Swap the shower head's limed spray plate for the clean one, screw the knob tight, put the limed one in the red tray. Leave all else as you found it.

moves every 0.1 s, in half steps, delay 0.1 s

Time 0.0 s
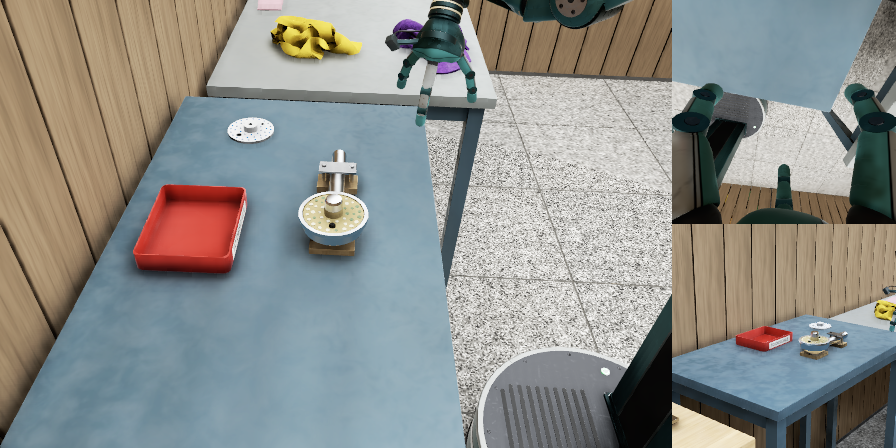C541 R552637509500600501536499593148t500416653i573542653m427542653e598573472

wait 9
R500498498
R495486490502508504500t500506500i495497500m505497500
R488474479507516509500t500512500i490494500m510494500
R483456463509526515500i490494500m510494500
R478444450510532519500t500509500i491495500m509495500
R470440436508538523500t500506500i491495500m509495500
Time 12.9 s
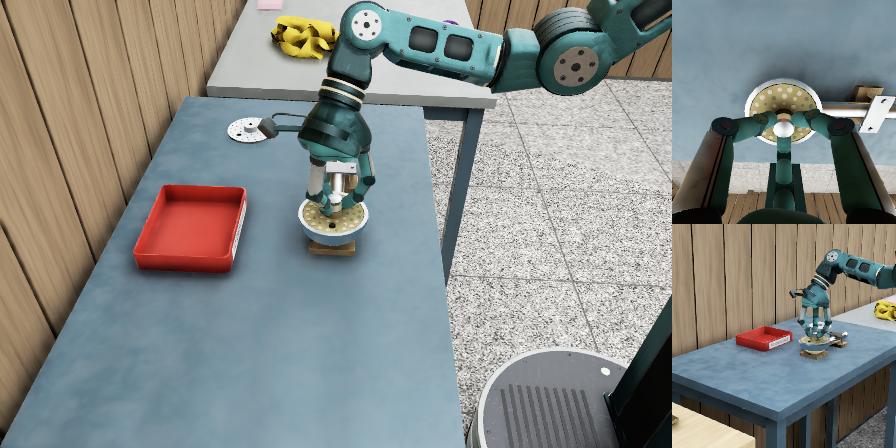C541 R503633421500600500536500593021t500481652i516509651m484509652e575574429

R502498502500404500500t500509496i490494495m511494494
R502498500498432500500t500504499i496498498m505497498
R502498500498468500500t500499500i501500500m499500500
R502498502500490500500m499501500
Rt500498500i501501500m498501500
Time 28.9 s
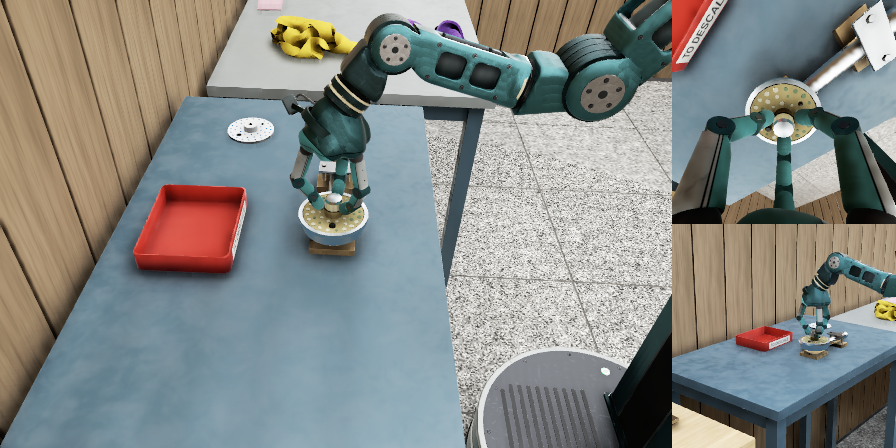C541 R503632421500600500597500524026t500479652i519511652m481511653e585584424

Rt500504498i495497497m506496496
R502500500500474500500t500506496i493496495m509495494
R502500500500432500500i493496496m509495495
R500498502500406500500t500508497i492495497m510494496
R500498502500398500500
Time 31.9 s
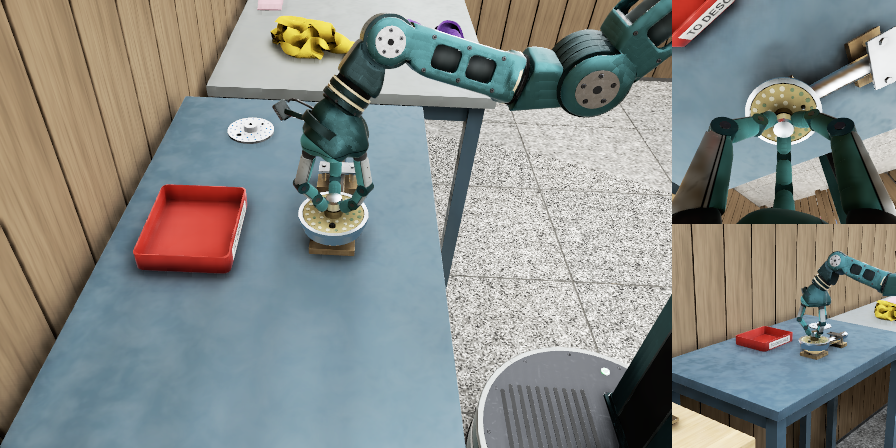C541 R503632421500600500584500554021t500481652i516509651m483510651e584583425

R500500500500398500500t500508496i491494495m510494495
R500500500500398500500t500510495i489493494m511493494
R500498502500402500500t500509496
R500498502500410500500
R500498500500426500500t500506498i493496497m507496497
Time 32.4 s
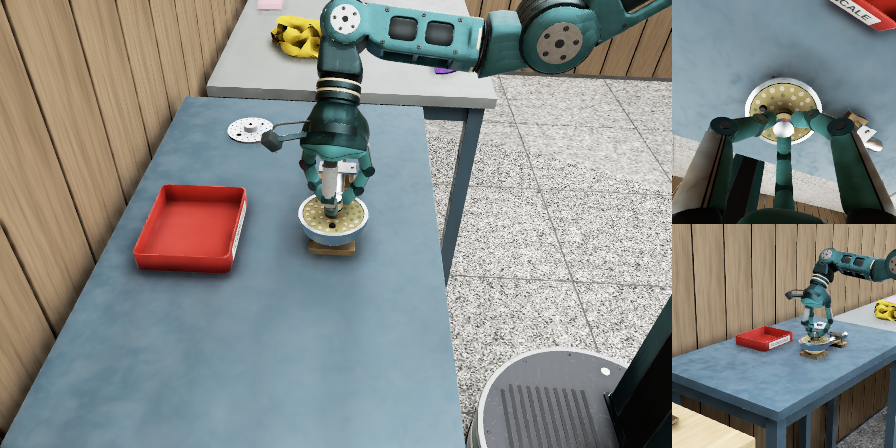C541 R503632421500600500507500600021t500481652i516509651m483510651e571571430

R500498500500456500500t500501500i499499500m501499500
R502498500500482500500t500499500i501500500m499500500
R502498500500494500500t500499500i501501500m499501500
Rt500498499i502501499m498501499
R500500500t500498499i502501499m498501499
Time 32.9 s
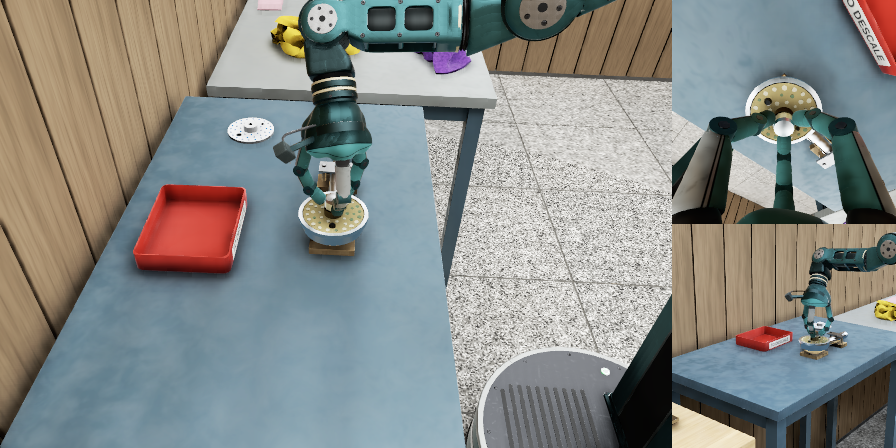C541 R503632421500600500478500598025t500479652i518510652m482510652e564560431

Rt500492500i507504500m493504500
Rt500491501i508505501m492504501
hold
Rm496502501
R500500500500510500500
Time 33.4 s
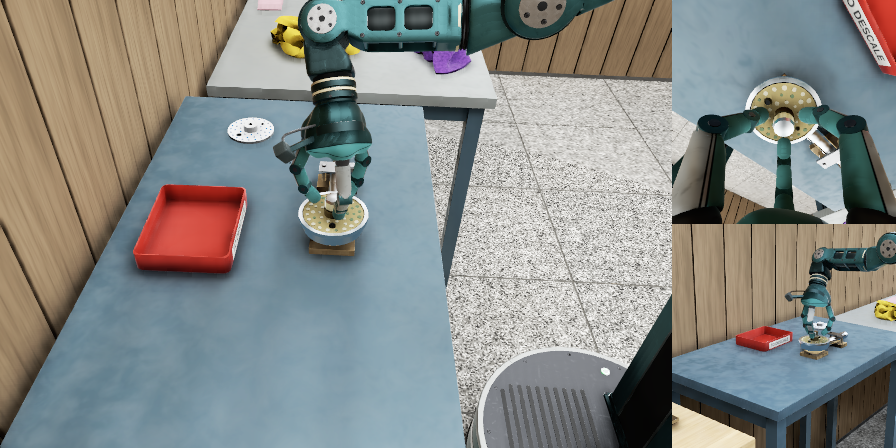C541 R503632421500600500478500598043t500470652i526515652m475515652e563560431

R500500500500542500500t500499500
R500500500500570500500
R502500500500588500500
R502500500500596500500
R502502500500602500500
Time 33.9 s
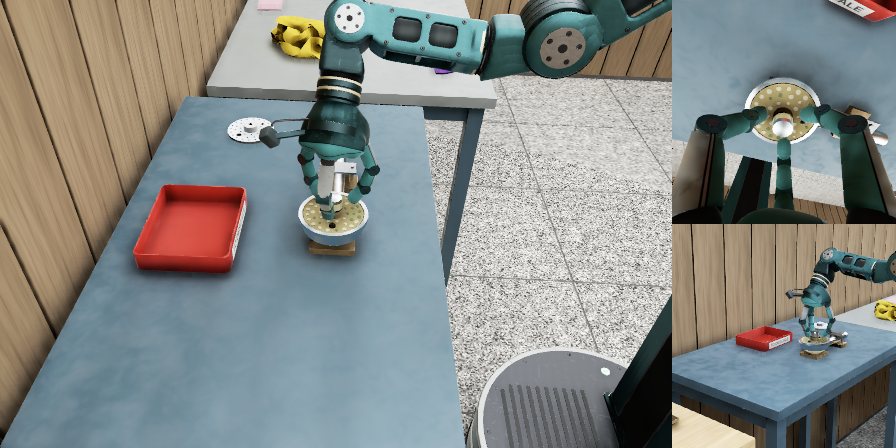C541 R503632421500600500533500595045t500469652i526515652m473515652e573572430

R500500500500604500500t500501500m501500500
R500500498500604500500t500507500i495497500m506497500
R500500498500600500500t500512500i490494500m510494500
R500500498500572502500t500512500m510494500
R500498498500534502500i490494500m509495500
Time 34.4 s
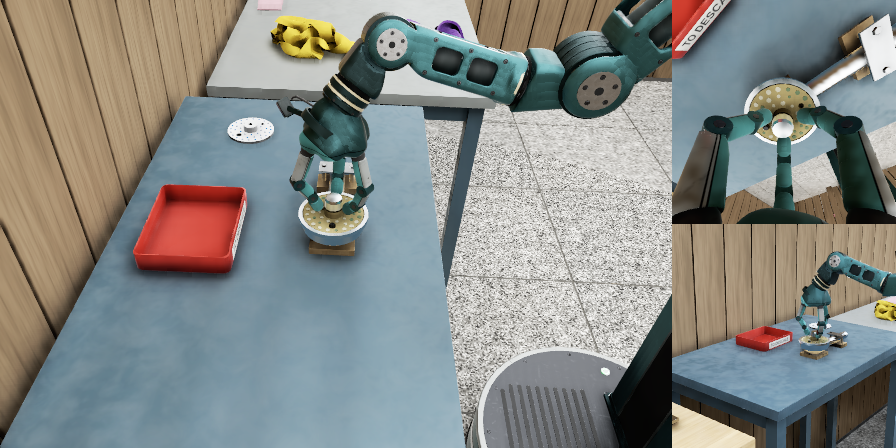C541 R503632421500600500597500526027t500479652i519511652m481511653e585584424

R502500500500510500500t500503499i496498498m505497498
Rt500506497i493496496m508495495
R500502500500470498500t500507496i493496495m509495494
R500500500500430498500
R500498502500408500500m508495496
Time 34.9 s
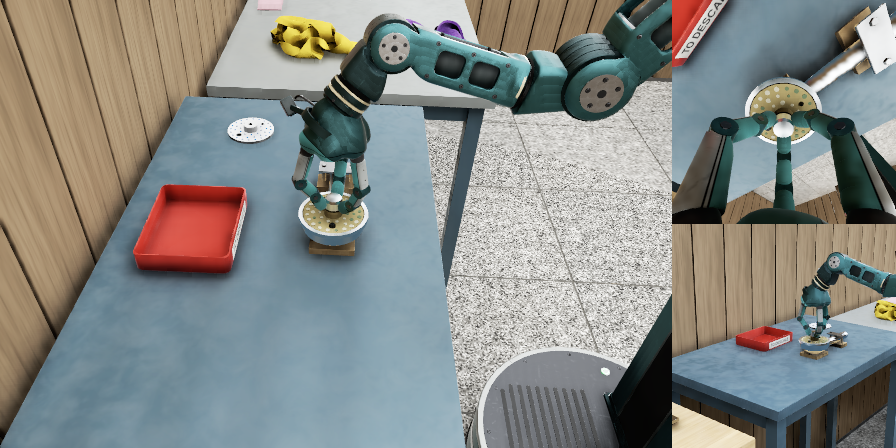C541 R503632421501600500593499537021t500481652i516509651m483510652e585584424

R500498502500404502500t500507497m508495496
R500498500500404500500t500509496i492495496m510494495
R500498500500402500500i491494495m511493494
R500498500498402500500t500510496i490494495m511493494
R500498500498404500500t500509496i491494496m510494495
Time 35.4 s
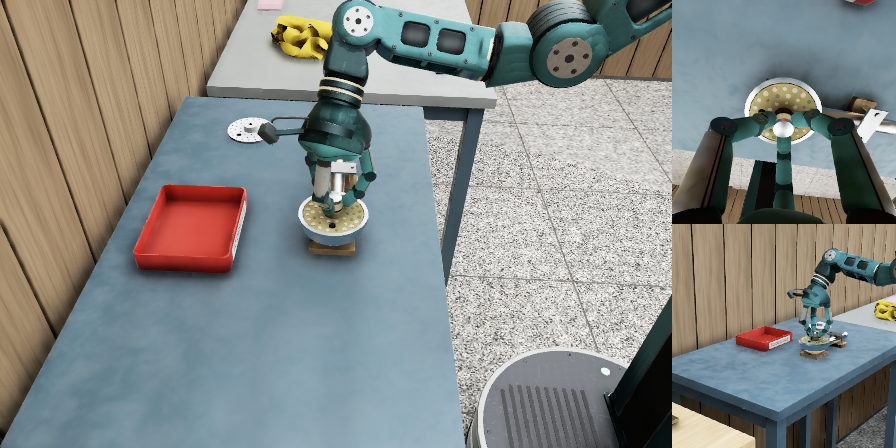C541 R503632421500600500519500598021t500481652i516509651m484509651e572572430

R500498500500428500500t500504498i496497498m504497498
R500498500500464500500t500499500i501500500m499500500
R502498500500488500500t500499500
Rt500498500i502501500m499501500
R500500500500528500500t500498500i502501500m498501500
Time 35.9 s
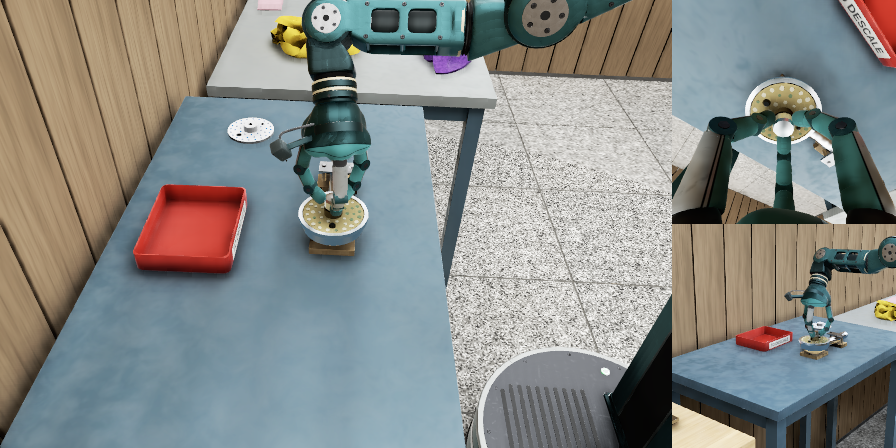C541 R503632421500600500485500599025t500479652i518510652m482510652e565562431

R500500500500566500500t500496500i503502500m497502500
R500500500500590500500t500491500i508504500m492505500
R502500500500598500500
R502500500500598500500i506503501
R502500498500598500500t500499501i501501501m499500501
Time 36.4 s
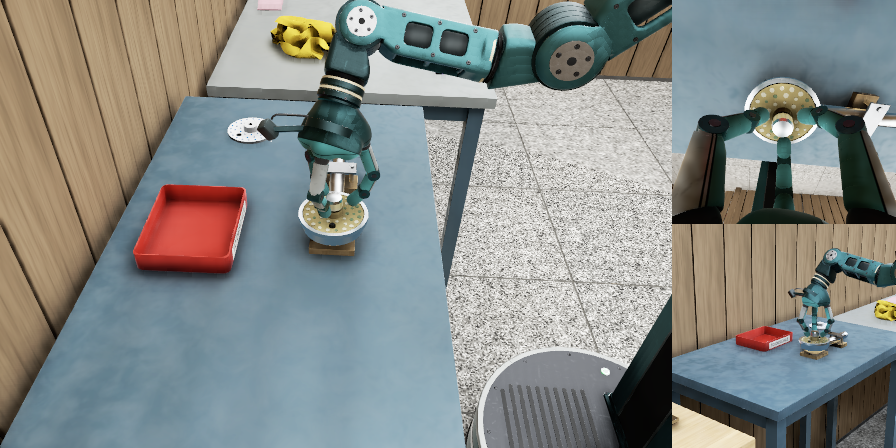C541 R503632421500600500551500586041t500470652i524514652m475514652e576576429

R500500498500600500500t500506501i495497501m506497501
R500500498500598500500t500511500i490494500m509495500
R500500498500574500500t500513500i489494500m511494500
R500500498500536502500t500503499i497498499m503498499
R500500500500510500500t500505498i493496497m508496497
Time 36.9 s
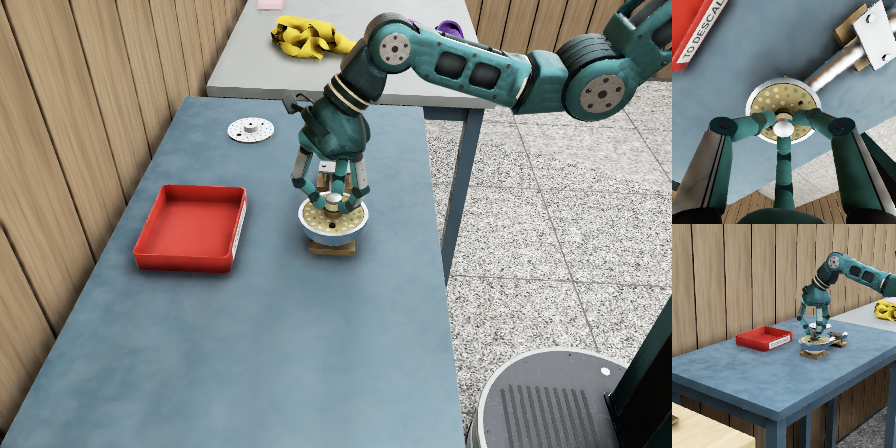C541 R503632421500600500597500523024t500480653i517510653m482510653e586584423

Rt500509495i489493493m512493493
R500500500500474500500t500511495i487492493m513492493
R500500500500436500500i488493494
R500498500500410500500
R500498500500402500500
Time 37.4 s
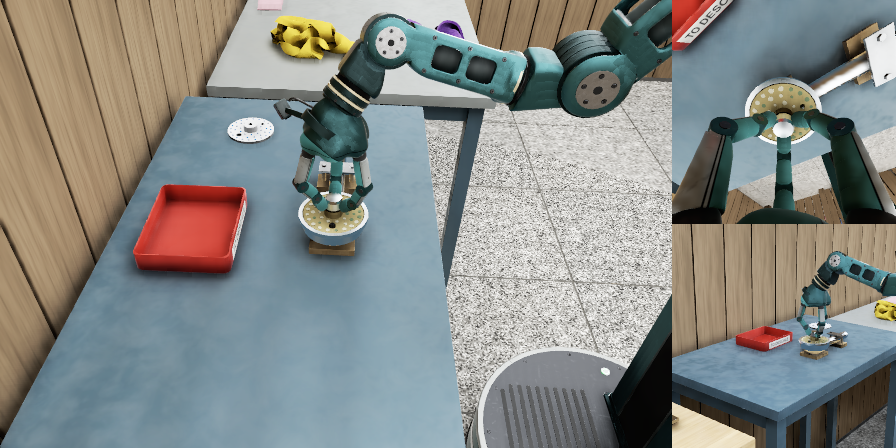C541 R503632421500600500586500550021t500481652i516509651m484509651e584583425

R500498502500402500500
R500498500500402500500
R500498500498402500500
R500498500498404500500i490493495m511493495
R500498500498426500500t500504499i495497498m505497498
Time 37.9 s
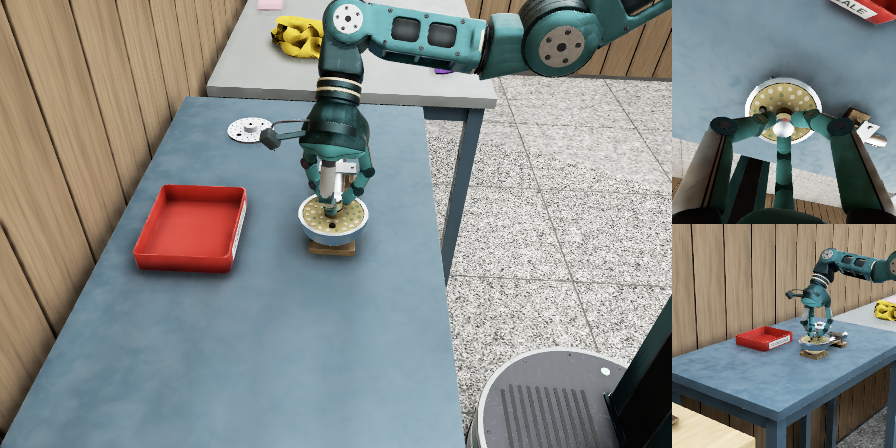C541 R503632421500600500503500600020t500481652i516509651m484509651e569568430

R502498500500460500500t500499500i499500500m499500500
R502498500i501500500
R502500500500498500500t500498500i501501500m499501500
Ri502501499m498501499
R500500500t500497500i502501500m497502500
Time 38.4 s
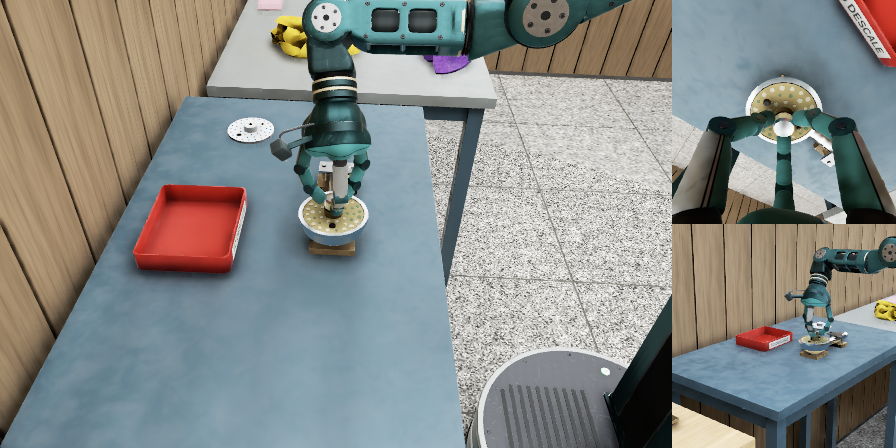C541 R503632421500600500485500599025t500478652i518511652m482510652e565562431

Rt500491500i509505500m492505500
Rm492505501
hold
Rt500497500
R500500500500514500500
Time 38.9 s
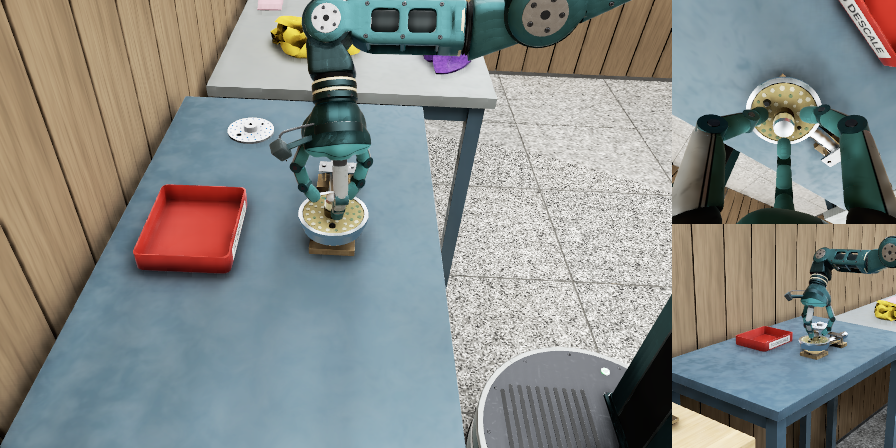C541 R503632421500600500485500599044t500470652i527515652m474515652e565562431

R500500502500550500500
R500500502500582500500
R502500500500594500500
R502500498500598500500
R502500498500598500500
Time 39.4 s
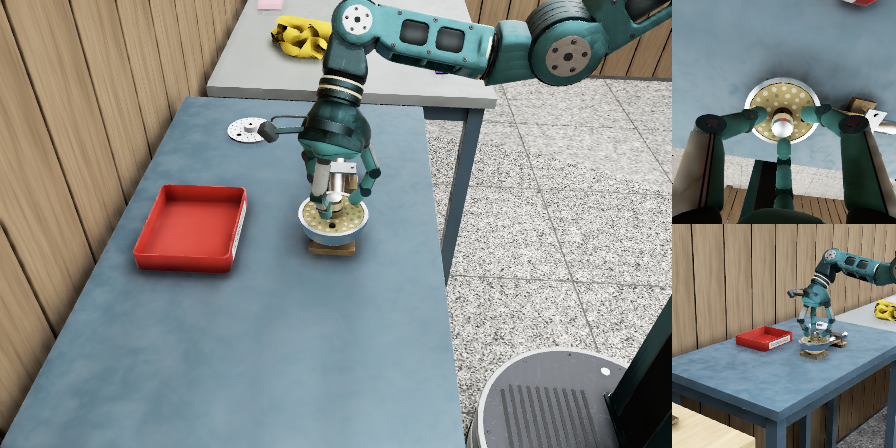C541 R503632421500600500545500589045t500469652i527516652m474515652e575575430

R500500498500598500500t500503500i497498500m503498500
R500500500500598500500t500509500i492496500m508496500
R500500498500586500500t500511500i490494500m510494500
R500500498500552500500t500511500i490494500m510494500
R500500498500520500500t500501500i499499500m502499500
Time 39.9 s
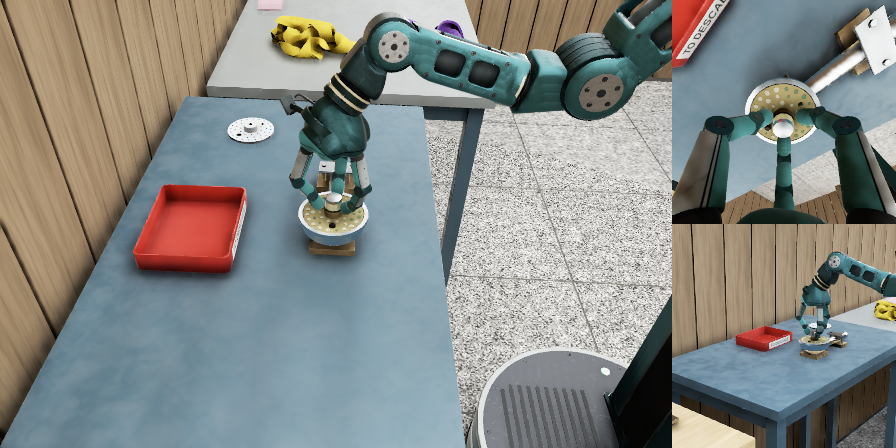C541 R503632421500600499597500523025t500479652i519511652m482510653e585584424

Rt500503498i495497497m505497497
R500500500500486500500t500506497i492495496m509495495
R500500500502448500500t500505498i494497497m506496497
R500498502500414500500
R500500502500400500500t500505498i494496497m507496497
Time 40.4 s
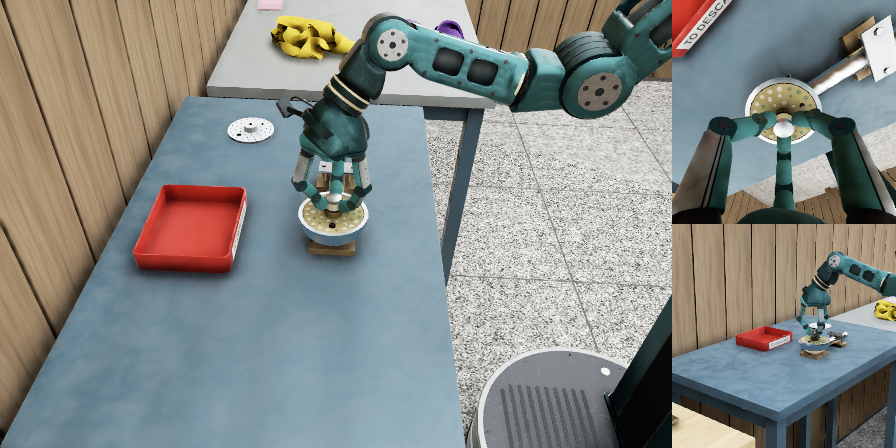C541 R503632421500600500584500554022t500480651i517510651m483510652e583582426

R500500502500398500500t500506498i493496497m508495496
R500498500498398500500t500507497i491495496m510494495
R500498500498400500500t500508496i490494495m511494494
R500498500500406500500t500509496i489494494m511493494
R500498500500412500500t500507497i491495495m510494495
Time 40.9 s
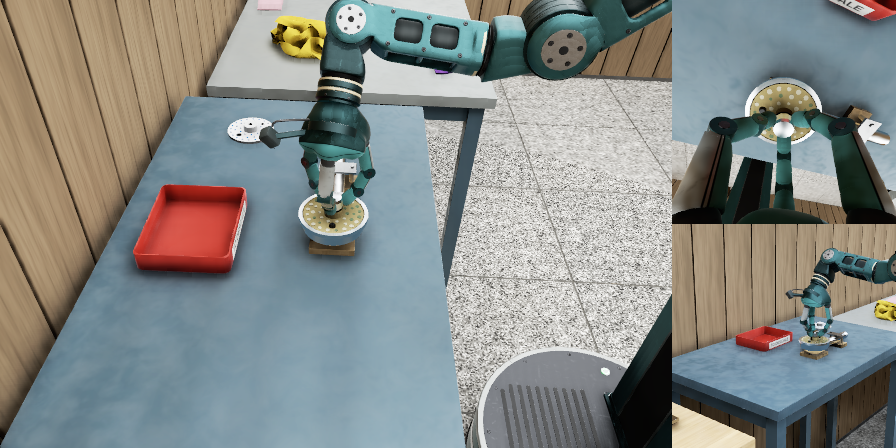C541 R503632421500600500508500600021t500481651i516509651m484509651e570569430

R500498500500440500500t500503499i496498498m504498498
R502498500500472498500t500499500i501500500m499500500
R502498500500490500500i501501500m499501500
R502498500500500500500t500498500i502501500m498501500
R500500502500528500500t500498500i502501500m498501500
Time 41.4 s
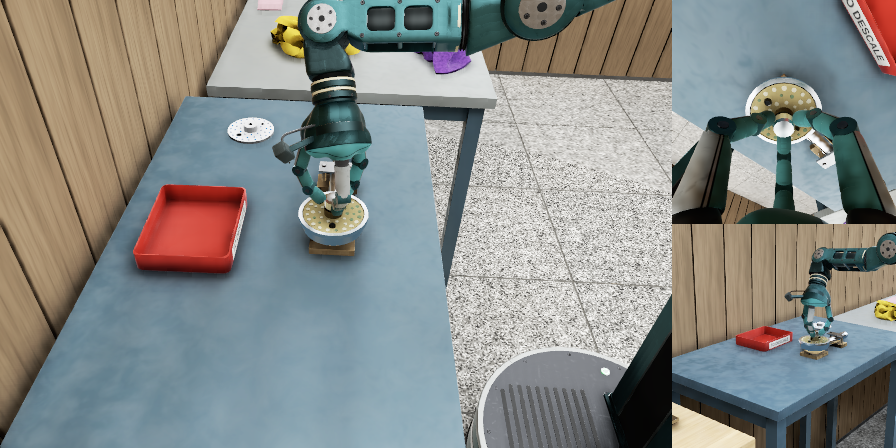C541 R503632421500600500479500598025t500479652i518511651m482510652e564560431

R500500502500562500500t500495500i504502500m496502500
R500500500500586500500t500491501i507504501m492505501
R502500500500596500500i507504501
R502500500500600500500
R502500498500604500500m497502500
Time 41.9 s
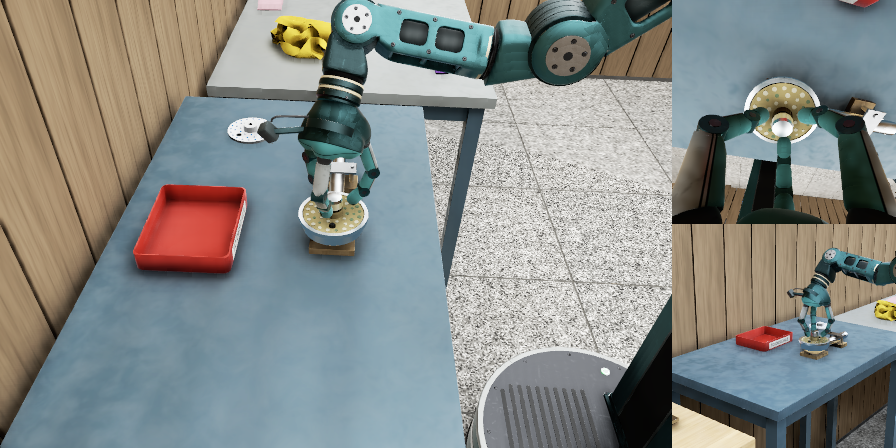C541 R503632421500600500544500590041t500470652i525514652m475514652e575574430

R500500498500604500500t500506500i496497500m505497500
R500502498500604500500t500511500i490494500m511494500
R500500498500584502500t500512500
R500500498500546502500i491495500m507496500
R500500500500516500500t500504499i496498499m505497498
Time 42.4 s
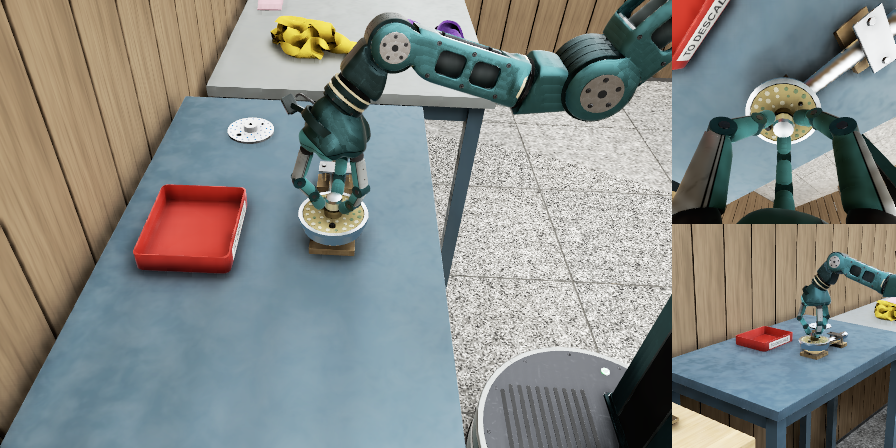C541 R503632421500600500597500525024t500480653i518510652m482510653e585584424

Rt500506497i493496496m509495495
R500500500500480500500t500507496i492495495m510494494
R502500500500440500500
R502500500500410498500t500507497
R500500500500398500500i492495496
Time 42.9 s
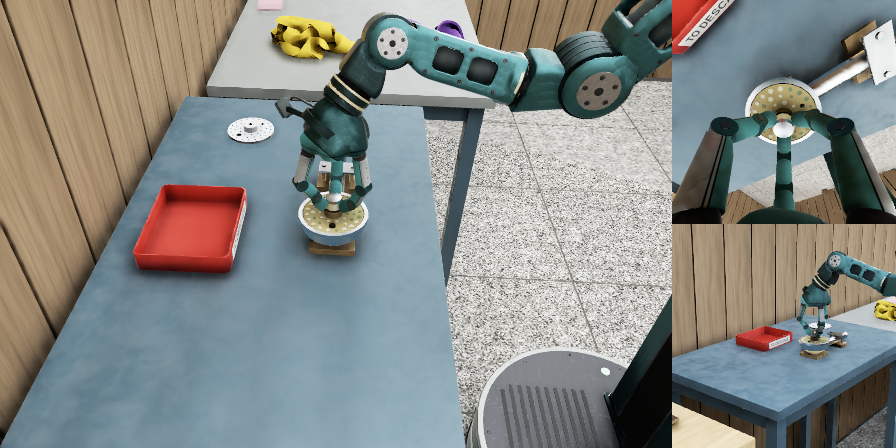C541 R503632421500600500587500549021t500481652i516509652m484509652e585583425

R500498502500396500500t500509496i490494495m511494494
R502498502500398500500t500510496m512493494
R500498502498402500500i489494494
R500498502500408498500
R502498502500418500500t500507497i492495496m509494496
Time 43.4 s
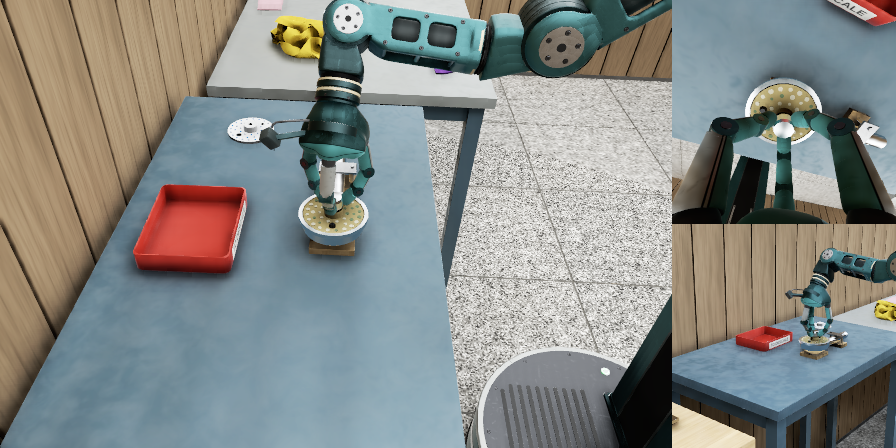C541 R503632421500600500512500599020t500481652i516509651m484509652e572572430

R502498502500446500500t500502499i497498499m503498499
R502498502500476500500t500499500i501500500m499500500
R502498502500492500500t500499500i501501500m499501500
Rt500498500i502501500m498501500
Rt500498500i502501500m498501500
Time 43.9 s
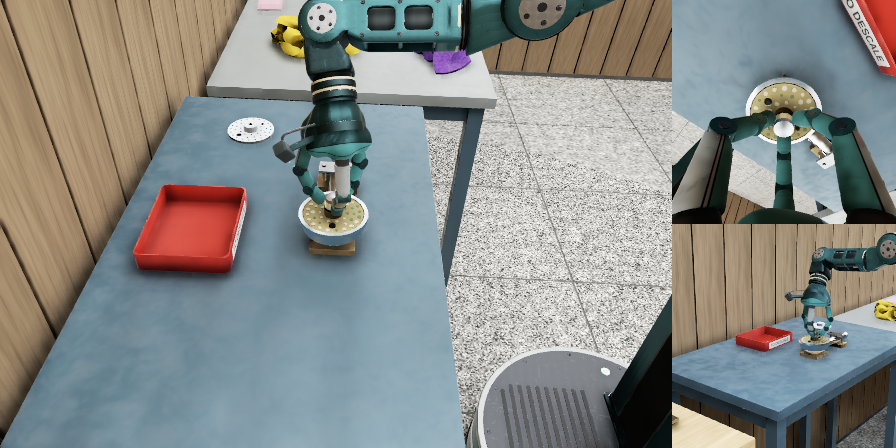C541 R503632421500600500478500598024t500479652i518510652m482510652e563560431

R500500500t500494500i505503500m495503500
Rt500490500i508505500m492505500
Rt500492500
hold
Rm497502500
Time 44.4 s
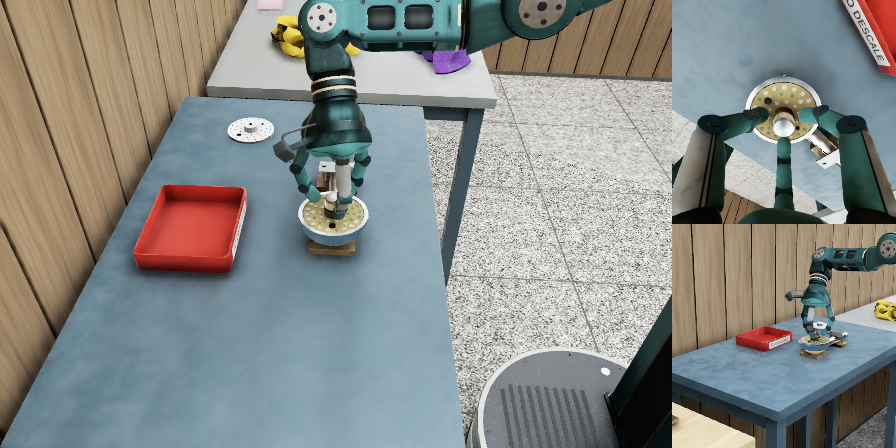C541 R503632421500600500478500598044t500469652i526515652m474515652e563560431

R500500500500512500500
R500500500500544500500
R500500500500572500500
R500500500500588500500
R500500500500598500500
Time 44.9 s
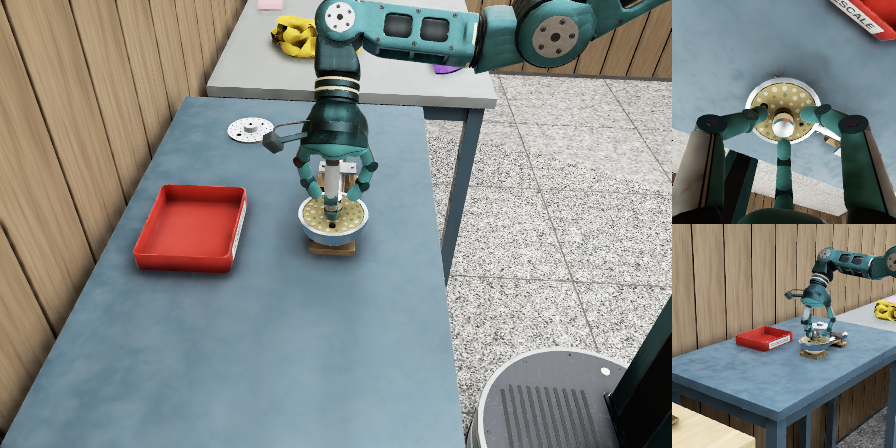C541 R503632421500600500525500597046t500469652i527516652m473516652e573572430

R502500500500602500500
R502500498500604500500t500501500i499500500m501499500
R500500498500604500500t500507500i494497500m506496500
R500500498500602500500t500512500i490494500m510494500
R500500498500570500500t500512500m510494500
